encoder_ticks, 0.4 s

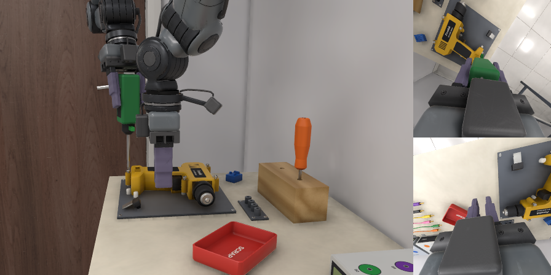R joints 52 43 -126 111 -34 -46 -37, 173 -212 91, 0 0 -100, 0 100 0, 18. L joints -3 35 -78 126 -3 -73 14, 113 -5 206, 10 -31 -95, -94 -35 1, 46. Torso joints 703. Base. Camera 126 -878 297, 18 96 -19, 98 -18 2
2637,2537,620,3312,1661,1529,1626,18,2013,2446,1161,3487,2018,1220,2206,46,703,0,0,2048

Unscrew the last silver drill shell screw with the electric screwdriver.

2636,2535,622,3313,1658,1527,1630,18,1977,2466,1229,3552,1934,1181,2258,37,702,0,0,2048
